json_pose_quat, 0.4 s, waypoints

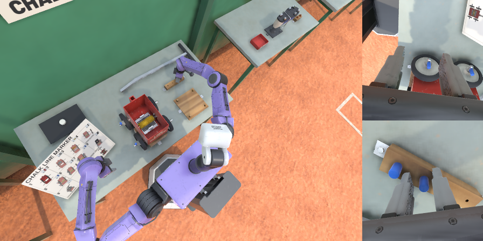R 575 -467 50, 0 0 -100, -57 82 0, 30. L 347 286 261, -2 -25 -97, 100 -8 0, 52. Base. Camera 128 198 1321, 13 -33 -93, -68 -71 15
{"right": {"position": [0.575, -0.467, 0.050], "rotation": [0.001, -0.301, 0.953, -0.001], "gripper": 0.030}, "left": {"position": [0.347, 0.286, 0.261], "rotation": [0.084, 0.730, 0.672, -0.094], "gripper": 0.052}, "base": [0.000, 0.000, 0.000]}

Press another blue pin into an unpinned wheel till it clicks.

{"right": {"position": [0.574, -0.467, 0.047], "rotation": [0.002, -0.302, 0.953, -0.001], "gripper": 0.000}, "left": {"position": [0.346, 0.286, 0.260]}, "base": [0.000, 0.000, 0.001]}
